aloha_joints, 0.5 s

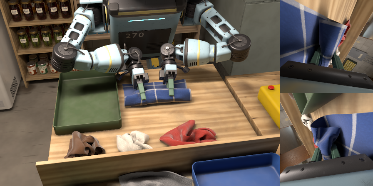R joints 112 26 -110 133 10 -97 20, 481 -64 32, 87 9 -48, -48 0 -87, 25. L joints 105 27 -102 133 9 -97 14, 478 56 35, 86 -11 -50, 51 0 86, 34. Torso joints 369. Base. Camera 1441 -201 832, -78 10 -62, 14 99 -1
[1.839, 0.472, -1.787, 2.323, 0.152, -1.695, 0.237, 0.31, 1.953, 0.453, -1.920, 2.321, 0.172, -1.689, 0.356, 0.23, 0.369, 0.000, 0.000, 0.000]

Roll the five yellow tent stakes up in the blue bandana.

[1.850, 0.469, -1.716, 2.397, 0.275, -1.763, 0.224, 0.75, 1.952, 0.452, -1.919, 2.322, 0.173, -1.693, 0.356, 0.15, 0.369, 0.000, 0.000, 0.000]
